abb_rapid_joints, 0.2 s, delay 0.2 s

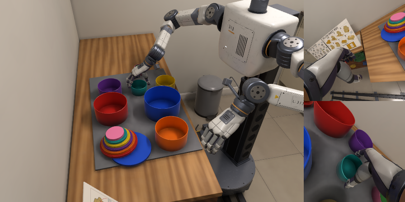R joints 23 68 -49 119 23 -66 73, 476 -347 64, 1 -3 -100, 96 -29 2, 96, tips 15 -12 123, 23 106 124, 6 106 126, -10 41 59, -22 41 53. L joints 69 79 -63 123 64 -71 46, 500 340 272, 0 0 -100, -100 0 0, 62, tips 15 -8 124, 21 -85 126, 4 -85 125, -12 -87 121, -27 -88 109. Torso joints 766. Base. Camera 952 745 935, -35 -68 -64, -89 46 -1
T_ROB_R: MoveAbsJ [22.7,68.3,-48.9,119.4,22.8,-66.0,73.2], vmax, fine, tool0;
T_ROB_R: g_MoveTo 96.0;
T_ROB_R: Set_thumb [14.7,-12.0,123.1];
T_ROB_R: Set_index [23.4,106.4,124.0];
T_ROB_R: Set_middle [6.5,106.4,125.6];
T_ROB_R: Set_ring [-9.9,41.4,59.1];
T_ROB_R: Set_little [-21.9,40.8,53.5];
T_ROB_L: MoveAbsJ [68.8,79.1,-62.7,122.9,64.5,-70.6,45.6], vmax, fine, tool0;
T_ROB_L: g_MoveTo 61.9;
T_ROB_L: Set_thumb [15.2,-8.4,124.4];
T_ROB_L: Set_index [20.9,-85.5,125.6];
T_ROB_L: Set_middle [4.2,-85.2,125.2];
T_ROB_L: Set_ring [-12.3,-86.5,121.5];
T_ROB_L: Set_little [-27.5,-88.1,109.2];
Set_torso [766.1];
Set_base [0.0,0.0,0.0];

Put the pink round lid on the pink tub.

T_ROB_R: MoveAbsJ [24.5,70.1,-47.2,122.1,26.5,-68.5,72.0], vmax, fine, tool0;
T_ROB_R: Set_thumb [14.8,-12.7,123.0];
T_ROB_R: Set_index [24.0,106.0,124.1];
T_ROB_R: Set_middle [6.4,106.5,125.8];
T_ROB_R: Set_ring [-9.9,41.0,64.0];
T_ROB_R: Set_little [-21.5,39.7,58.1];
T_ROB_L: g_MoveTo 62.2;
T_ROB_L: Set_thumb [15.3,-8.1,124.4];
T_ROB_L: Set_index [20.9,-85.7,125.6];
T_ROB_L: Set_middle [4.2,-85.0,124.9];
T_ROB_L: Set_ring [-12.3,-86.3,121.5];
T_ROB_L: Set_little [-27.5,-88.3,109.2];
Set_base [0.0,0.1,0.0];
